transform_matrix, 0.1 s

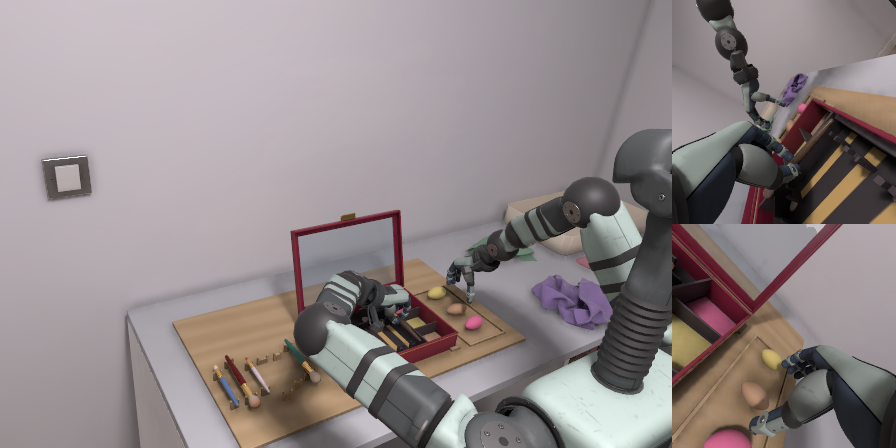R 567 -242 929, -1 0 -100, 98 -18 0, 72, tips 13 -3 105, 18 81 105, 3 81 105, -10 83 102. L 557 -46 909, 9 -36 -93, 1 93 -36, 0, tips 13 -31 104, 13 -49 105, 6 -37 55, -8 -35 49. Base. Camera -226 695 1670, 74 -51 -45, -53 -84 8
right matrix: 0.179 0.984 -0.005 0.567 0.984 -0.179 -0.002 -0.242 -0.003 -0.005 -1.000 0.929; gripper: 0.072; thumb: 0.013 -0.003 0.105; index: 0.018 0.081 0.105; middle: 0.003 0.081 0.105; ring: -0.010 0.083 0.102
left matrix: -0.996 0.014 0.093 0.557 -0.021 0.931 -0.363 -0.046 -0.092 -0.364 -0.927 0.909; gripper: 0.000; thumb: 0.013 -0.031 0.104; index: 0.013 -0.049 0.105; middle: 0.006 -0.037 0.055; ring: -0.008 -0.035 0.049
base: 0.000 0.000 0.000

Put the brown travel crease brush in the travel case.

right matrix: 0.179 0.984 -0.005 0.567 0.984 -0.179 -0.003 -0.242 -0.003 -0.005 -1.000 0.929; thumb: 0.013 -0.003 0.104; index: 0.018 0.082 0.105; ring: -0.010 0.082 0.102
left matrix: -0.996 0.022 0.089 0.558 -0.012 0.931 -0.364 -0.044 -0.091 -0.364 -0.927 0.909; gripper: 0.001; thumb: 0.014 -0.037 0.102; index: 0.014 -0.043 0.103
